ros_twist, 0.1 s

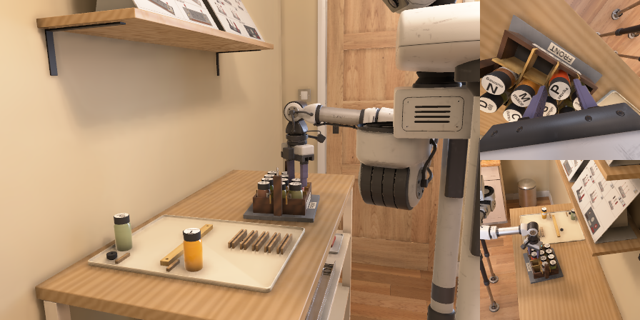R 517 -429 102, -1 0 -100, -77 64 1, 52. Base. Camera 249 817 422, 34 -92 -19, -94 -34 -4

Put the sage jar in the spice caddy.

twist: {linear: {x: 0.000, y: 0.000, z: 0.059}, angular: {x: 0.00, y: 0.00, z: 0.00}}
gripper: {position: 0.052}
cmd_vel: {linear: {x: 0.000, y: 0.000}, angular: {z: 0.00}}
